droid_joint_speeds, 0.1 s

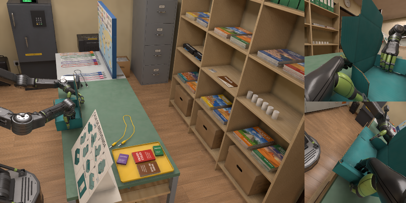R joints 76 36 -87 78 103 -63 -55, 516 -128 873, 1 -13 -99, 0 99 -13, 46, tips 16 34 122, 21 92 126, 5 100 124, -12 96 122, -27 93 108. L joints 41 28 -34 56 120 -58 -44, 580 117 887, -12 -80 -59, -78 44 -44, 96, tips 21 12 123, 22 -101 126, 4 -106 125, -12 -107 121, -28 -103 103. Torso joints 429. Base. Camera 479 -1515 1899, 35 78 -52, 93 -36 7

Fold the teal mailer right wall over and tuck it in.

[0.07, -0.06, -0.10, 0.01, -0.18, -0.05, 0.14, 0.73, 0.002, 0.010, -0.001, 0.000, -0.010, 0.002, 0.000, 0.000, 0.000, 0.000, -0.010, 0.000, 0.000, 0.000, 0.000, 0.00, 0.00, 0.00, -0.01, 0.00, 0.00, 0.00, 0.00, 0.000, 0.000, 0.000, 0.000, 0.000, 0.000, 0.000, 0.000, 0.000, 0.000, 0.000, 0.000, 0.000, 0.000, 0.000, 0.000, 0.000, 0.000, 0.00]
